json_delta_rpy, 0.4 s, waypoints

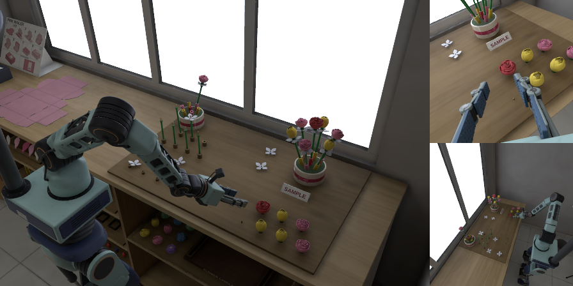R 381 -420 131, 70 -31 -64, -38 -92 3, 55. Base. Camera -507 -971 1152, 65 47 -60, 56 -83 -3

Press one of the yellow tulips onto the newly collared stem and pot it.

{"arm": {"position": {"x": -35.2, "y": -81.7, "z": -40.1}, "rotation": {"roll": -1.5, "pitch": -8.1, "yaw": -4.8}}, "base": {"forward": -0.2, "left": -0.2, "turn_left": 0.0}}
